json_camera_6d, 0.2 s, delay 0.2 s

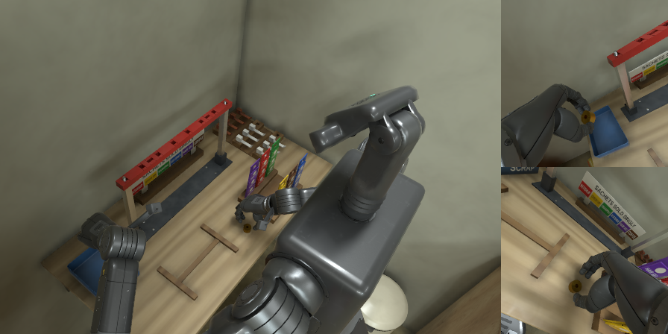R -7 183 1291, -11 66 74, -81 -49 32, 39, tips 15 20 124, 24 74 125, 6 74 126, -10 40 66, -21 39 59. L -348 174 968, -13 47 87, 78 59 -20, 21, tips 15 -29 124, 23 -64 125, 7 -65 125, -10 -43 55, -22 -42 51. Base. Camera 1127, 11 -66 -74
{"right": {"position": [-0.007, 0.183, 1.291], "rotation": [-0.577, 0.567, -0.587, -0.809, -0.493, 0.320], "gripper": 0.039, "thumb": [0.015, 0.020, 0.124], "index": [0.024, 0.074, 0.125], "middle": [0.006, 0.074, 0.126], "ring": [-0.010, 0.040, 0.066], "little": [-0.021, 0.039, 0.059]}, "left": {"position": [-0.348, 0.174, 0.968], "rotation": [0.612, -0.653, 0.447, 0.780, 0.591, -0.205], "gripper": 0.021, "thumb": [0.015, -0.029, 0.124], "index": [0.023, -0.064, 0.125], "middle": [0.007, -0.065, 0.125], "ring": [-0.010, -0.043, 0.055], "little": [-0.022, -0.042, 0.051]}, "base": [0.000, 0.000, 0.000]}

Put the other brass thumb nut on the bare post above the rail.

{"right": {"position": [-0.008, 0.189, 1.300], "rotation": [-0.584, 0.563, -0.584, -0.805, -0.497, 0.325], "gripper": 0.039, "thumb": [0.015, 0.019, 0.124], "index": [0.024, 0.073, 0.125], "middle": [0.006, 0.074, 0.126], "ring": [-0.010, 0.040, 0.065], "little": [-0.021, 0.039, 0.059]}, "left": {"position": [-0.347, 0.173, 0.968], "rotation": [0.611, -0.653, 0.447, 0.780, 0.591, -0.205], "gripper": 0.006, "thumb": [0.017, -0.047, 0.118], "index": [0.021, -0.053, 0.122], "middle": [0.007, -0.058, 0.122], "ring": [-0.010, -0.043, 0.056], "little": [-0.021, -0.042, 0.051]}, "base": [0.000, 0.000, 0.000]}
